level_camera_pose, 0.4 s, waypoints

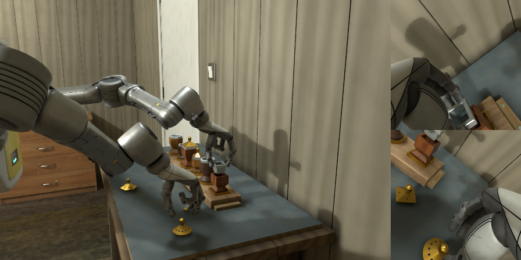R -42 391 787, 0 100 0, 94 1 34, 35, tips 14 25 134, 26 76 135, 7 76 135, -11 44 71. L 76 324 993, 0 100 0, -94 0 -33, 35, tips 14 -23 134, 25 -74 136, 7 -74 135, -11 -46 60. Base. Camera 1295, 0 21 98, 100 1 0
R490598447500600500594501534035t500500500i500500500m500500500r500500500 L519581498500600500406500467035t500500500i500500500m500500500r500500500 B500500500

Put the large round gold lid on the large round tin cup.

R490598447500600500594501534036i500500501r500500499 L519581499500600500406500467020t499491498i500504499m500504499r500501501
